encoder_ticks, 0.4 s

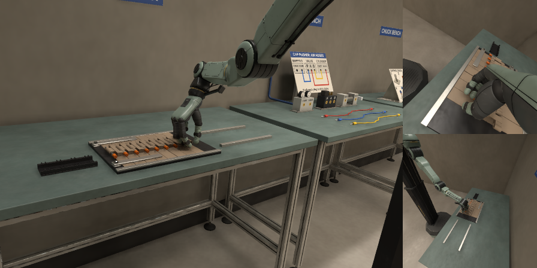R joints 28 38 45 25 -97 -100, 593 -201 40, -18 -13 -97, 25 95 -17, 19, tips 19 37 148, 31 75 150, 9 76 150, -13 49 79. Torso joints 788. Camera -80 638 403, 57 -76 -30, -79 -62 7
2371,2486,2560,2330,947,909,19,19,37,148,31,75,150,9,76,150,-13,49,79,788

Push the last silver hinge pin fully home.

2372,2473,2612,2332,913,925,33,19,29,148,31,83,150,7,85,149,-13,49,79,788
